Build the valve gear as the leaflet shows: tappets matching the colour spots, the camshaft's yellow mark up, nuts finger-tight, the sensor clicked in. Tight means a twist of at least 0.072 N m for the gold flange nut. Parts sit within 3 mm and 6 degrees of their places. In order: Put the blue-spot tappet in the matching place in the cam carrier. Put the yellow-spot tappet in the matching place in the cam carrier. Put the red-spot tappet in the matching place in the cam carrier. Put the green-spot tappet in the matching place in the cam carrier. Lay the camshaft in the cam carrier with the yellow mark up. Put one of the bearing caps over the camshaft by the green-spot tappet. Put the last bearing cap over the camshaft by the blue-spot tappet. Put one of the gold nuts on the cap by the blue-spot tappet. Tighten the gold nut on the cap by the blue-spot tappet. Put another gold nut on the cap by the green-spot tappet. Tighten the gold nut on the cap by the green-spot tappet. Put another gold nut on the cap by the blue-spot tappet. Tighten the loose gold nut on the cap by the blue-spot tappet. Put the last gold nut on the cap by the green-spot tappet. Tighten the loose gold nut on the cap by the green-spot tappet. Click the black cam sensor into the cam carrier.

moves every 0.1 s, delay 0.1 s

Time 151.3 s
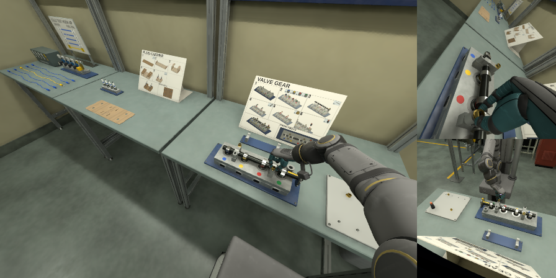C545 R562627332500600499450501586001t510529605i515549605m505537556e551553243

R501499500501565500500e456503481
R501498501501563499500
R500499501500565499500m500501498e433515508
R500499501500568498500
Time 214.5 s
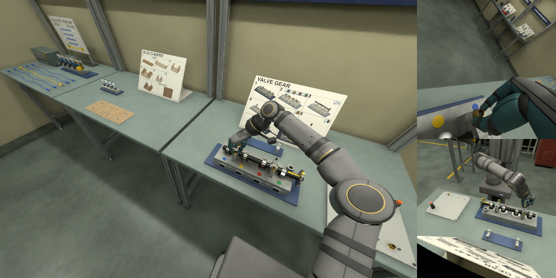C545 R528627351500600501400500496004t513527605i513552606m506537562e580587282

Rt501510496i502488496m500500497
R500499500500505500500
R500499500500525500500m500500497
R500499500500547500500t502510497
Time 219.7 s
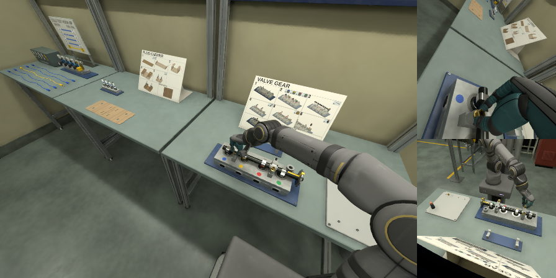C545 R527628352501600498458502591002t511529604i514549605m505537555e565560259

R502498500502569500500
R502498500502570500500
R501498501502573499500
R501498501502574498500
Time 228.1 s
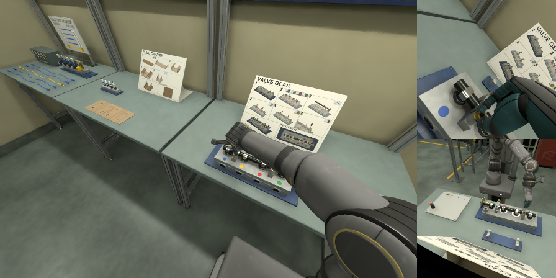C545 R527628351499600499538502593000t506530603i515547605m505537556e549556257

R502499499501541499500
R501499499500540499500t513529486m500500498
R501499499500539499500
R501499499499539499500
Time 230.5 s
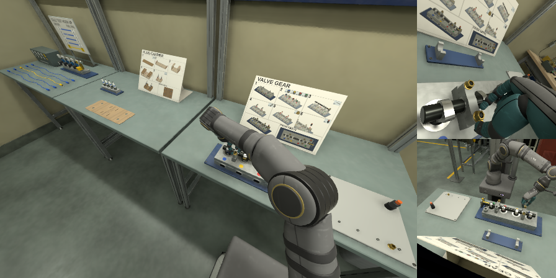C545 R528627352500600500600500508011t508523604i514555605m505537556e540570279

Rt503500501i499500501m500499504
Rm500500502
R505496500500499500500m500500502
R512488501500497500500
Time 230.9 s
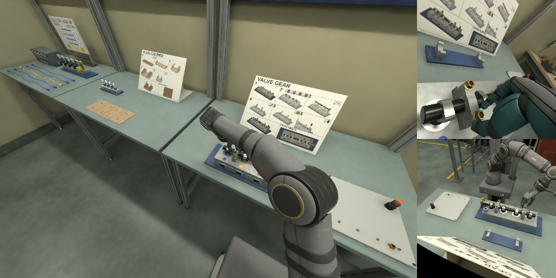C545 R528627352500600500600500508012t512522605i513557606m505537560e540570279

R525482502500493500500
R540480503500488500500m500500501
R554483502500483500500t501499500i500501500
R564486499500479500500
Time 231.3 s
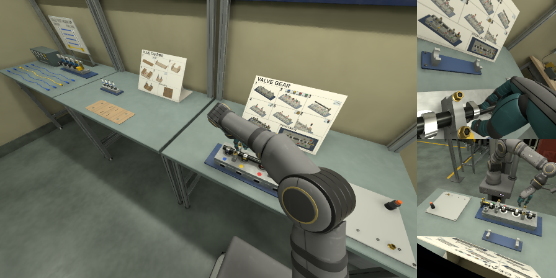C545 R536622352500600500599500517012t512522605i513556606m505537562e543567276

R570489495500477500500
R572492491500477500500
R573495487500476500500
R572498483500476500500
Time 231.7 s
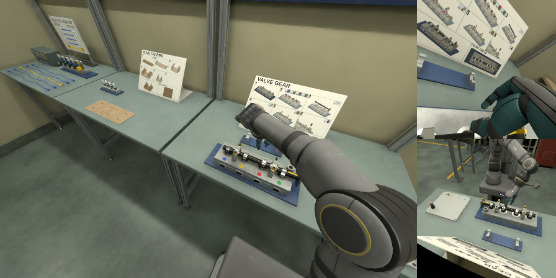C545 R557619351500600500591500541013t513521605i513557606m505537562e550559264

R571499479500476500500
R570501476500476500500
R568502472500476500500
R567503469501476500500
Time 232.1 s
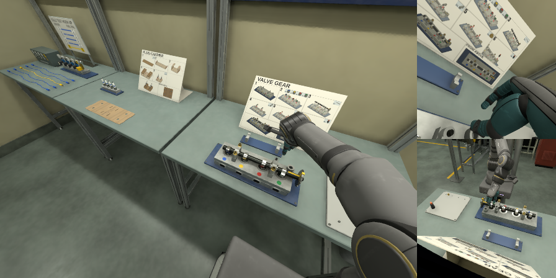C545 R580619344500600499577500564013t513521605i513557606m505537562e552555251

R565504466501476500500
R563504463501476500500
R561506460500476500500
R559506457500476500500
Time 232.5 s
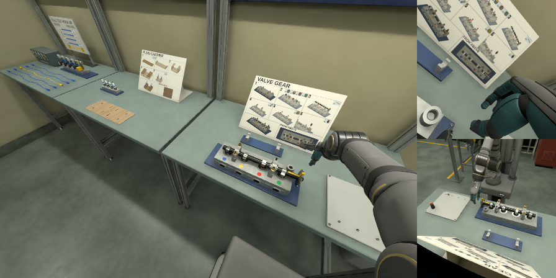C545 R600621333500600500558500581013t513521605i513557606m505537562e552553243

R557508455500476500500
R554509453501475500500
R552510451501475499500
R549511448501475499500
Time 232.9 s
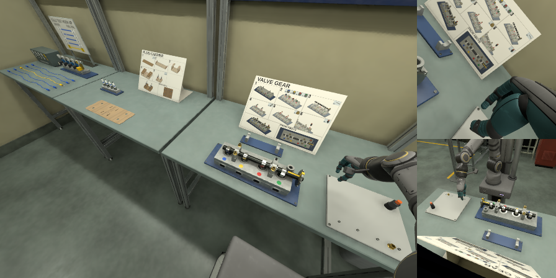C545 R618623318499600500535501594013t513521605i513557606m505537562e556553242

R547512446501475499500
R544514444500475500500
R542516442500476500500
R538518441500476500500e541515494
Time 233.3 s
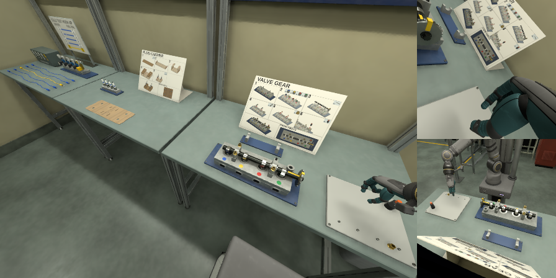C545 R633627300500600500508500600013t513521605i513557606m505537562e565555243

R535520440500476500500
R531523442500477500500
R525526448500479500500
R518528459500483500500
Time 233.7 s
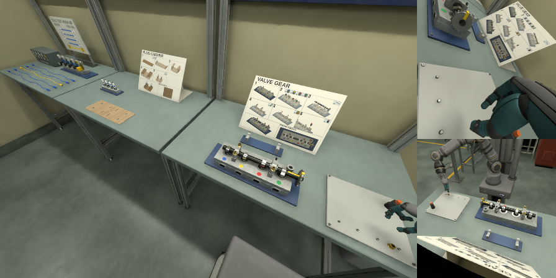C545 R644634281500600500482500598013t513521605i513557606m505537562e578560241

R511524472500488500500
R506516486499493500500
hold
R501502499
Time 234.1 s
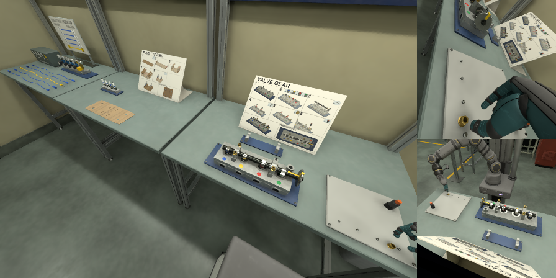C545 R647641272500600500469499595013t513521605i513557606m505537562e586566238

hold
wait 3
R500500502
hold
hold
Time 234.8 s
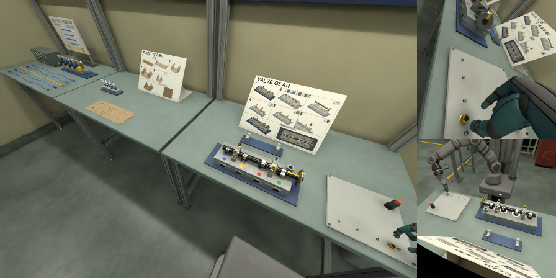C545 R647641272500600500469500595013t513521605i513557606m505537562e587566238

hold
hold
R498511499
R497521497501500499500t500504500i500496500
R496527497t500506500i500493500
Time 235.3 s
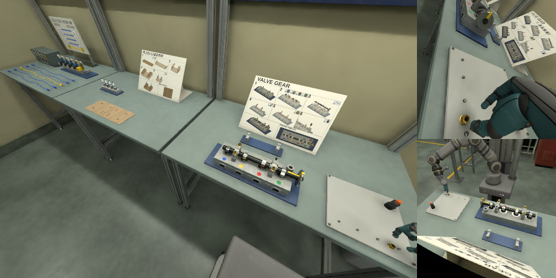C545 R647643272500600500469500595013t513521605i513557606m505537562e587566239

R498525498
R499516500t500505500i501493500
Rt500505500i501493500
Rt500501500i501495500
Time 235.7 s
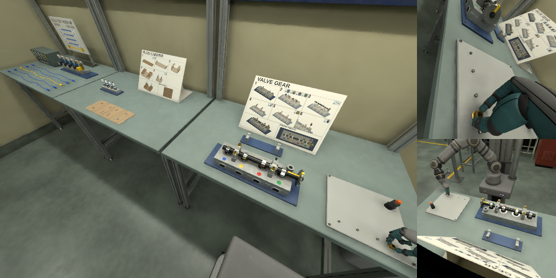C545 R646650272501600501469500595004t513527605i513550606m505537562e589567238

R500501500t500505498i500494497
Rt500509497i501491496m500500498
Rt501513496i502489495m500500497
hold
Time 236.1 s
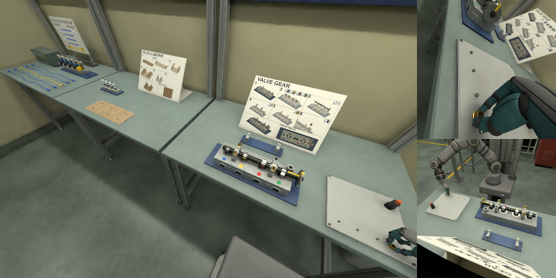C545 R646651272501600501469500595003t513527605i513548606m505537562e589568238

Ri502489496m500500497
hold
Rm500500497
R499495504
R497486509
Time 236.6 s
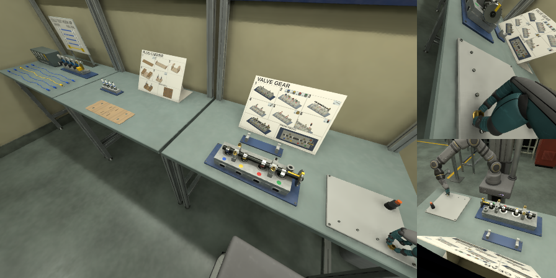C545 R646651272501600501469500595002t512528605i514548605m506537557e589568238

R492477520500499500500t502512496m500500498
R486470533500497500500
R478468545500495501500
R472468553500494501500m500500498
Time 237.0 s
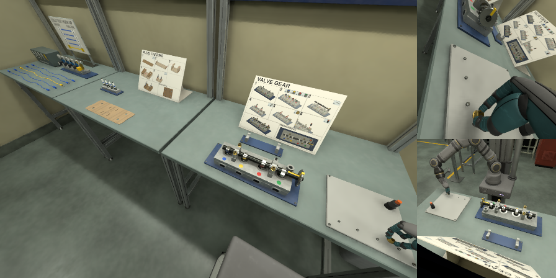C545 R645646275501600501468500595002t513528605i514548606m506537555e586565240

R466470557500494500500
R463472558500494500500
R459474557500494500500
R456476556500494500500
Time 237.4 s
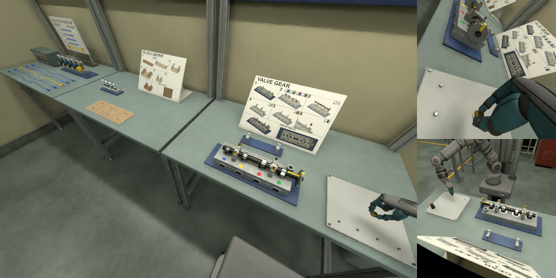C545 R636636292501600500462500593002t513528604i514548606m506537553e579562244

R453477554500494500500
R450478552500494500500
R448480549500494501500
R445481547500494501500
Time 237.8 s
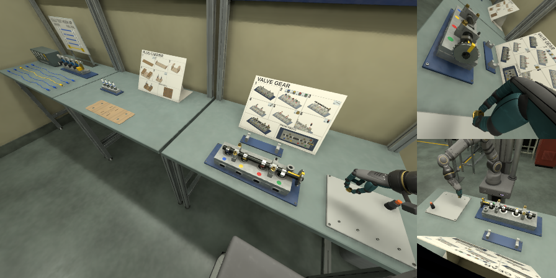C545 R621627312501600500456500590002t513528604i514548606m506537553e573559247

R443483545501494500500
R441485543501494500500
R439487540501494500500
R437489537500494500500
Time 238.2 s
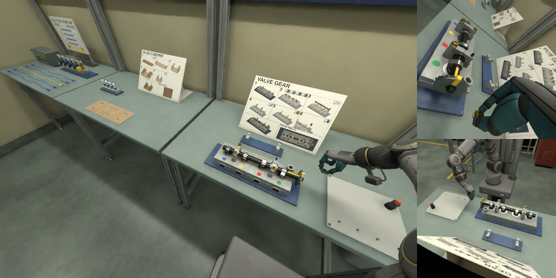C545 R603622327501600500450500586002t513528604i514548606m506537553e567557249

R435493533500494500500
R434497529500494500500
R441505523500494501500
R452513516500495501500
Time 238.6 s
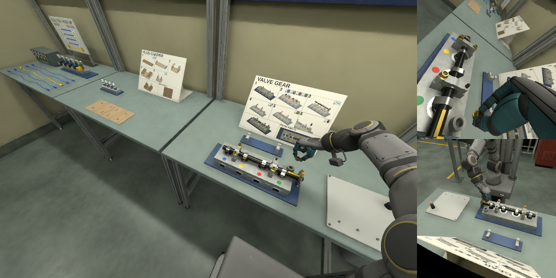C545 R582619338501600500444501583002t513528604i514548606m506537553e562556251

R467516510
hold
R493506501501499500500
hold
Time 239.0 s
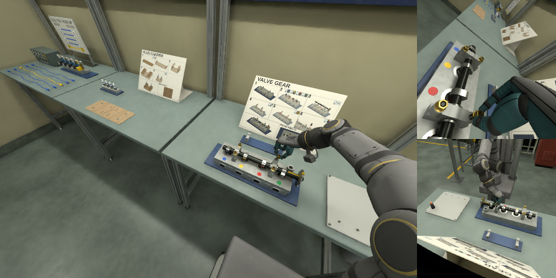C545 R569623343500600500441500580002t513528604i514548606m506537553e561556253

hold
hold
hold
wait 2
Rt503512496
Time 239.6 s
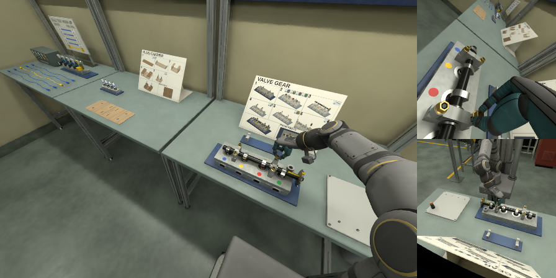C545 R569624343500600501440500580002t513528604i514548606m506537553e561556253

hold
hold
R501501500
R502502501
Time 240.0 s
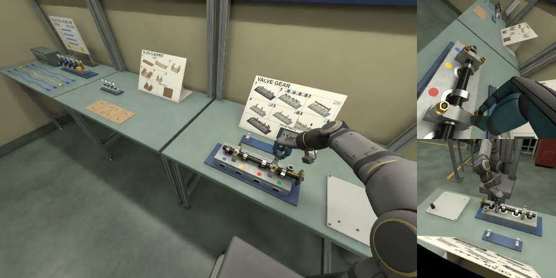C545 R569624343500600501440500580002t515528604i514548606m506537553e561556253

R502504502499501501500
R502505502
R502506501
R501506500500500500500
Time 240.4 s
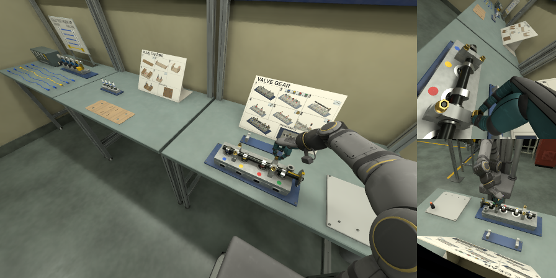C545 R569625343500600500441500580002t515528604i514548606m506537553e561557253

R501505500
Rt500511496
hold
hold
R501500499500508500500t500514496i502487495
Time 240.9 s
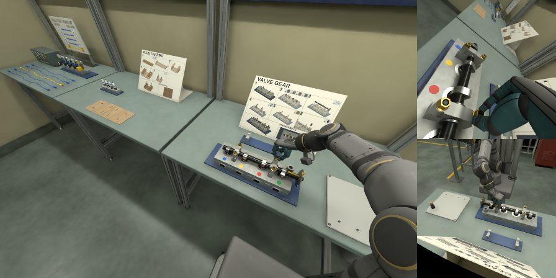C545 R569626343500600500441500580002t515528604i514548606m506537553e562557254

R501500499500517500500i502486495
R501500499500535500500
R501501499499550499500
R501501499499557499500t501514495
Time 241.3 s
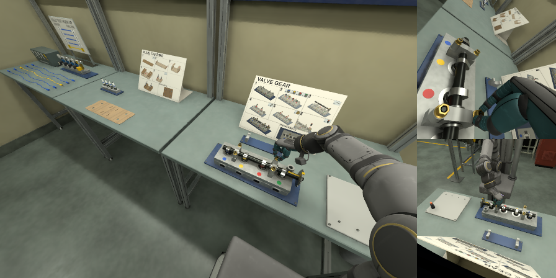C545 R569626343500600500460500592002t514528604i513549606m506537553e559556251

R501500499500556499500
R501500499501552500500
R501500500501549500500
R501500500501549500500
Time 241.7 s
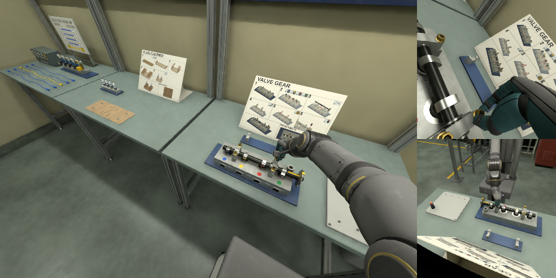C545 R569626343500600498513502599001t513529604i513550606m506537553e551553245

R501500500500550499500
R501500500500556499500
R502500501500564498500
R502500501501571498500
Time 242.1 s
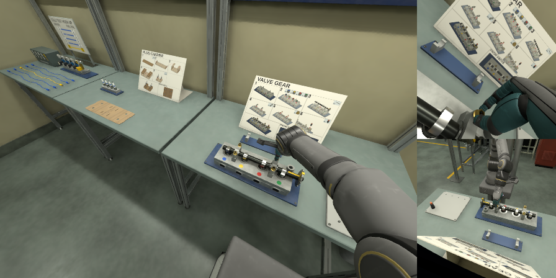C545 R569626343498600499569502572001t513529604i513550606m506537553e550554247

R502500501500574498500
R501500500500571498500
R501500500499565498500t502512496i502487495m500501500
Rt501506498i501494498
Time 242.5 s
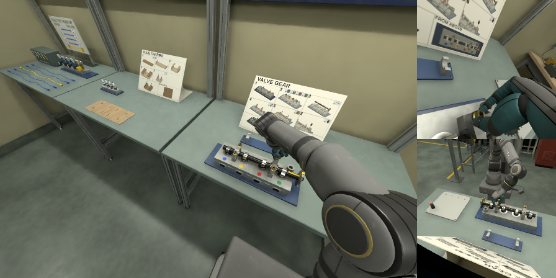C545 R569626343499600500600501502002t512528604i513548606m506537553e551558262

R501500500499514499500t501500500i500501500m500499500
R501500500500481500500t501499500m500499500
R501500499500454500500t502499500i500502500
R501500499500436500500t501498500i500502500
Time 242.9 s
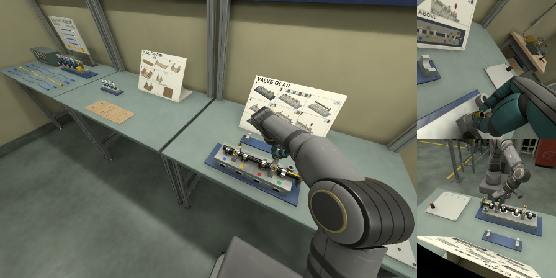C545 R569627343500600500599500488005t512526604i513550606m506537553e551562269

R501499499500428500500t500497500i499504500
R500499499500429500500t500494500i499506500m500500504
R500499499500433501500t500494500m500500503
R500499499500438501500t500498500i500503499m500500506
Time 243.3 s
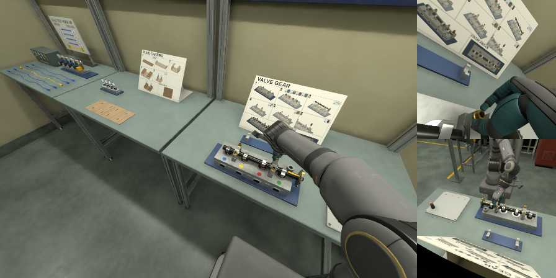C545 R569627343499600499580501560011t513522604i512555606m506537555e550555253

R502499500501443500500t500501500
R503498500502447500500
R503498501502450500500t500502500m499500502
R502499501501449501500i500499500
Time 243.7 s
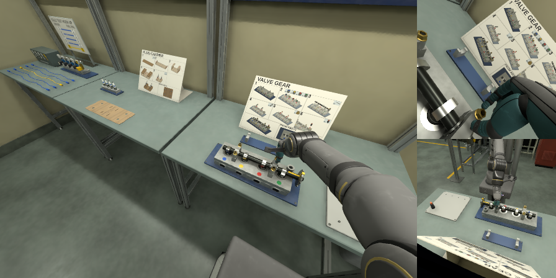C545 R569627342500600498528502596013t513522604i513557605m506537559e550553245

R501498502501447501500m500500502
R501498502501442502500m500500502
R501498502502435502500
R501498502501429502500
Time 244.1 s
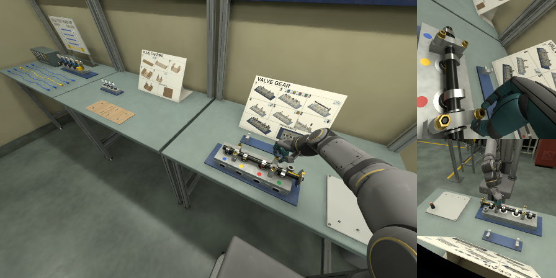C545 R569627343501600498479502598011t513522604i513556605m505536561e554554248

R500499501501426502500e547527542
R501499500501433502500t500505500i500496500
R502501499500452502500
R502501499500471501500t500505500i500496500
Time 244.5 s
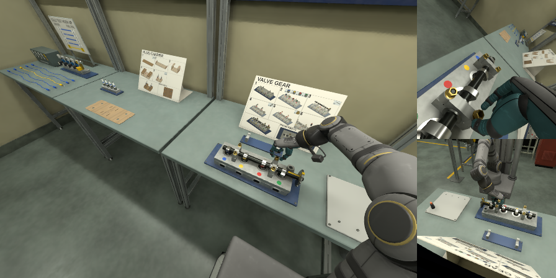C545 R569626343501600500412501548008t513525605i513554605m505536562e567561260

Rt500505500i501496500
Rt500504500i500501500
Rt500501500i500499500
Rt500504498i500495498
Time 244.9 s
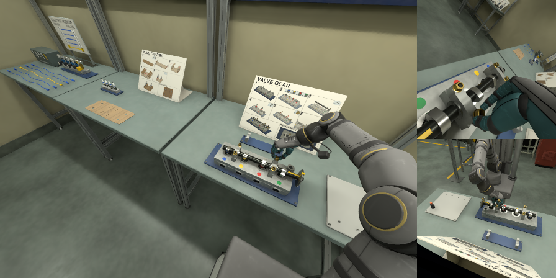C545 R569627343500600500405500532003t513528605i513552605m505537562e572565264

Rt501509497i502489497m500500497
Rt501513495i502487495
Ri502488496
R501499500500510500500m500500497
R500499500500532500500
R500499500500554500500t502512496m500500497
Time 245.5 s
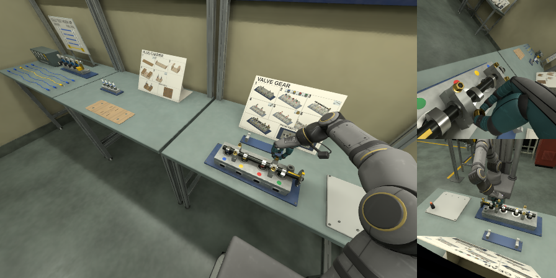C545 R569627343500600500406500533001t512530604i513550605m505537559e571565264

R500499500500568500500m500500497
R501500500500571500500
R501500499500569500500
R501500499500565500500t502513495m500500498
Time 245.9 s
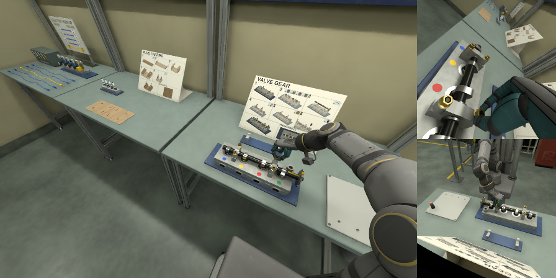C545 R569627343500600499444501583002t513529604i514550605m505537555e561557253

R501500499500559499500
R501500500501554499500
R500500500501550499500
R500500501501550499500
